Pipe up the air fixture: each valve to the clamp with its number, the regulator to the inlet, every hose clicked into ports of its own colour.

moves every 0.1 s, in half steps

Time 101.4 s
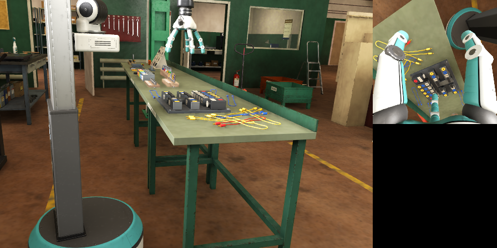C515 R500515625500600500458500591158t500410647i585472647m553573647r447573647l415472647e420392640

R498498499t500501500i498501500m499499500r501499500l502501500
Rt500507501i492503502m495494502r505494502l508503502
Rt500529507i476508506m485480506r515480506l524508506
Rt500533506i476508505m485480505r515480505l524508505
Rt500529504i476508504m486480504r514480504l524508504
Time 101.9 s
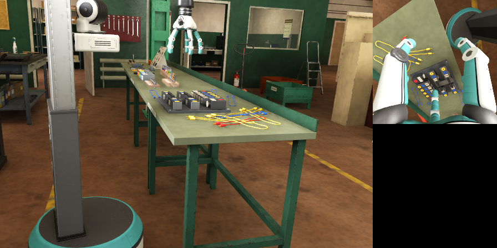C515 R500515625500600500458500591135t500426651i572477650m545562650r455562650l428477650e420392640

Rt500517500i476508501m485479501r515479501l524508501
Rt500512498i476508499m486480499r514480499l524508499
Rt500510497i478507498m486480498r514480498l522507498
Rt500512495i480506497m486480495r514480495l520506497
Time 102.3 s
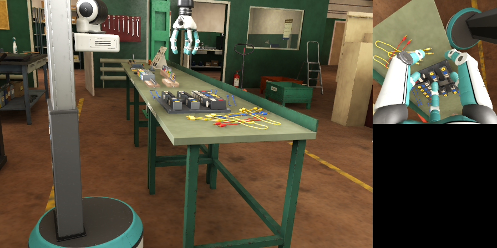C515 R500515625500600500458500591073t500453651i541487652m526535652r474535652l459487652e420392640

Rt500510495i483506497m489485495r511485495l517506497
Ri484505497l516505497
Ri485505497l515505497
hold
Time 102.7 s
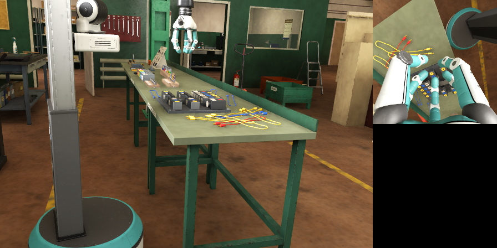C515 R500515625500600500458500591043t500463646i521493648m515521647r485521647l479493648e420392640

Ri494502498m499499500r501499500l506502498
hold
hold
R496498499
hold
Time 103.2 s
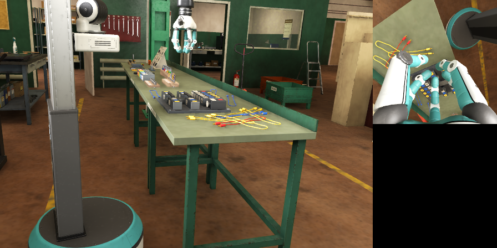C515 R500515625500600500458500591041t500463646i515495646m514520647r486520647l485495646e419392640

hold
hold
E494506
E484516
E477523
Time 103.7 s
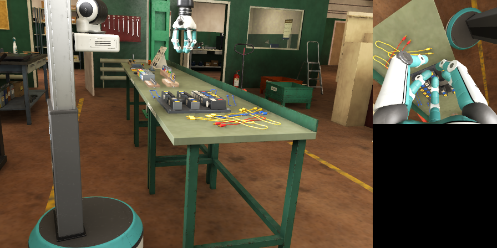C515 R500515625500600500458500591041t500463646i515495646m514520647r486520647l485495646e419392640

E481519
hold
hold
hold
hold
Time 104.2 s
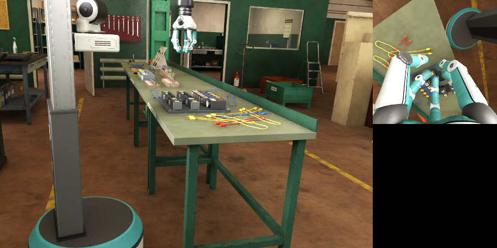C515 R500515625500600500458500591041t500463646i515495646m514520647r486520647l485495646e419392640

hold
hold
R489504522
R481512551
R471520583
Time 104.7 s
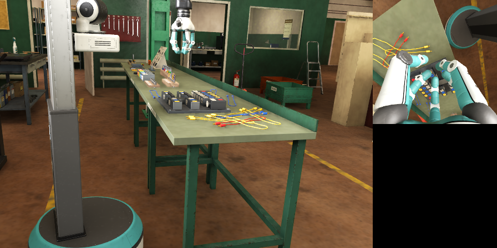C515 R497517632500600500458500591041t500463646i515495646m514520647r486520647l485495646e418391642

R465526604
R462528614501502498500
R460528615
R459528617500504500500
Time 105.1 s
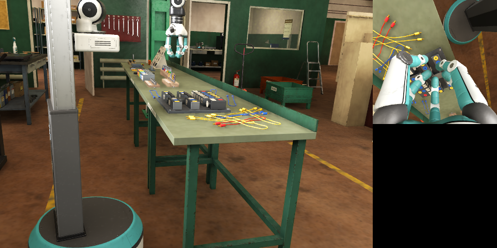C515 R489523657501600499459501591041t500463646i515495646m514520647r486520647l485495646e416390648

R461530618500506500500
R461530618500506500500
R461530618500506500500
R462530616501508498500
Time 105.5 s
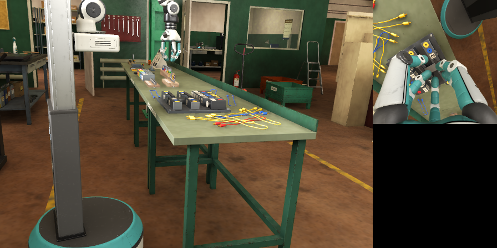C515 R481530683501600497463503593041t500463646i515495646m514520647r486520647l485495646e417392657

R462530616501508498500
R461530618500508500500
R461530618500508500500
R462530616498508499500
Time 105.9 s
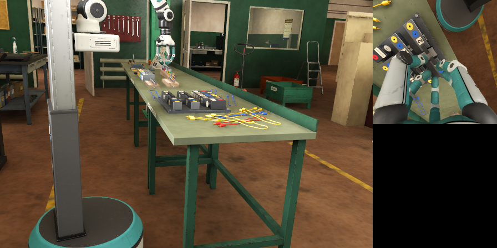C515 R473537709502600495469505595041t500463646i515495646m514520647r486520647l485495646e421395669

R462530616498508499500
R462530616500508500500
R462528616500508500500
R462528616500508500500
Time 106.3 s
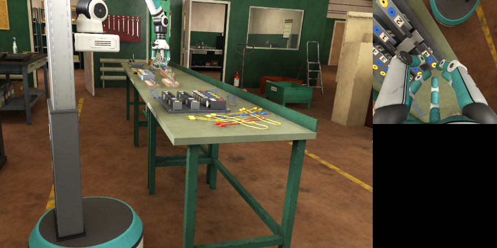C515 R464544735502600493475507597041t500463646i515495646m514520647r486520647l485495646e422403685

R462530616500506500500
R462532616500506500500
R463536612
R467556599502504501500
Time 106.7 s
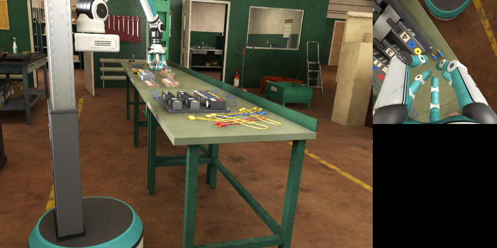C515 R456552761502600492479508597041t500463646i515495646m514520647r486520647l485495646e421414702

R472580581
R483598551
R493602523502500499500
R499582504
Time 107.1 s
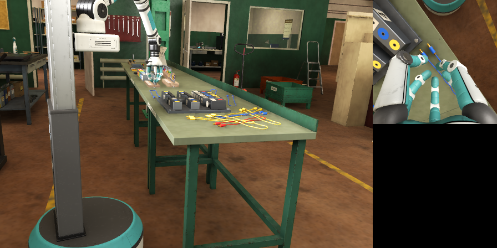C515 R453571771502600492480508598041t500463646i515495646m514520647r486520647l485495646e423431715

R499552498
R499524496
hold
hold
hold
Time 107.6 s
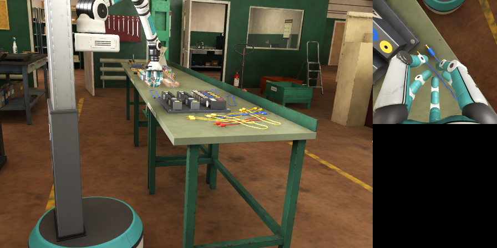C515 R453578771502600492480508598041t500463646i515495646m514520647r486520647l485495646e424436718

hold
hold
hold
R501496496
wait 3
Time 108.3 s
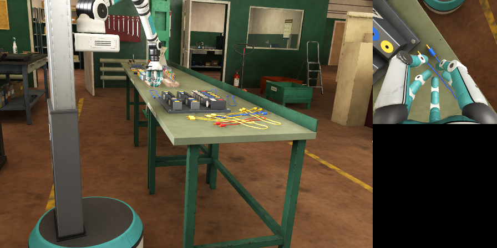C515 R453578771502600493480508598041t500463646i515495646m514520647r486520647l485495646e424436717

R498520491
R500544485500502500500
R501562482
R501566482
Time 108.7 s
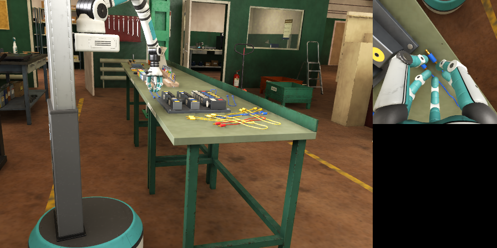C515 R453589768502600492480508598041t500463646i515495646m514520647r486520647l485495646e426441719

R500552485
R500532492
R499520496
R499514498
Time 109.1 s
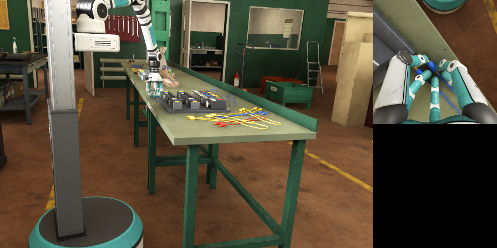C515 R453596767502600492480508598041t500463646i515495646m514520647r486520647l485495646e427448721

R499508498
hold
Rt500501500
Rm500501500r499501500
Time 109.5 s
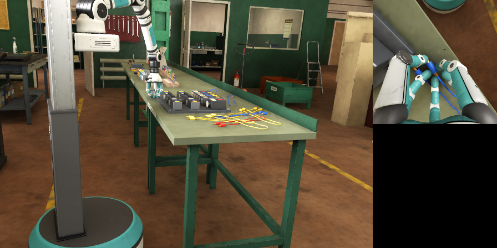C515 R453596767502600493480508598040t500464646i515495646m514519647r486519647l485495646e428448721

Rt500502500m500502500r499502500
hold
Rm501503501r499503501
hold
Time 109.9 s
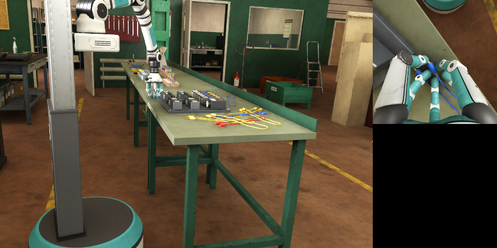C515 R453597767502600492480508598040t500465646i515495646m514520646r486520646l485495646e428448721

Rt500498501i497501500m500500501r500500501l503501500
Rt500497501r500499501
Rt500496500i496501499m500499501l504501499
Rt500496500i495501498r500499501l505501498
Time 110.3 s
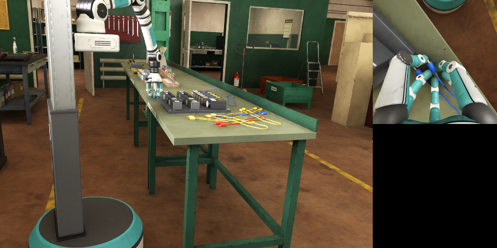C515 R453596767502600493480508598041t500462647i513496647m514519647r486519647l487496647e428448721

Rt500497499i495501498r500500501l505502498
Rt500500499m500502501r499501501
Rt500502500m500503501r499503500l505501498
hold
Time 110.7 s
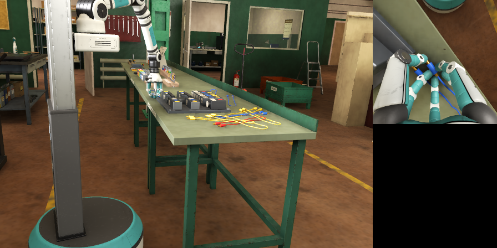C515 R453596767502600493480507598041t500462646i513496647m514519647r486519647l487497647e428448721

hold
Rt500501500m500502500r499501500
Rm501503500
Rt500501500
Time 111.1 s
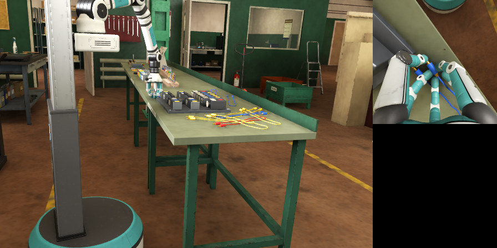C515 R453597767502600493480507598042t500463646i513496647m514519646r486520646l488497647e428448721

Rt500503500m501504501r499500501
R499496496t500504500r499499502
R499482496504502501500t500504500m501503502
R499466496510502503500t500503499m500500501
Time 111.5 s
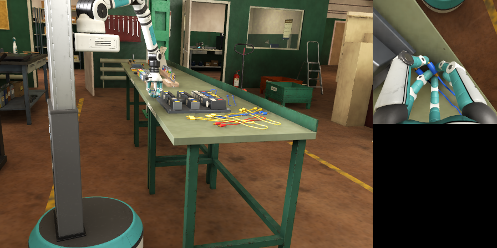C515 R453594767501600495481505598041t500466646i513496647m515523647r485520648l488497647e428447721

R499460496510500501500t500499500m500498500
R499466496508498500500t500497500m499497499r501500499
R499480498
R498492499502500501500
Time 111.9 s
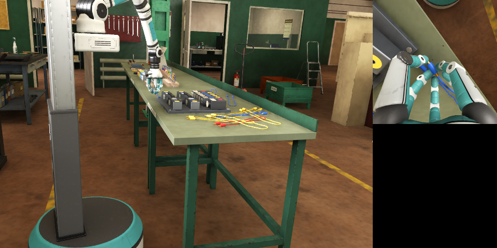C515 R454589767501600500480500598041t500464646i513496647m514520647r486519647l488497647e428440718

hold
hold
Rt500512500m495493500r505493500
Rt500511504
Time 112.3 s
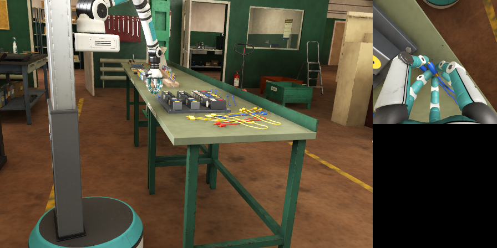C515 R453589767500600500481500598034t500469647i513496647m513518647r487517647l488497647e428440718

Rt500511503m495493500r505493500
Rt500511502m495493500r505493500
Rt500512501m495493499r505493499
Rt500513500m496493499
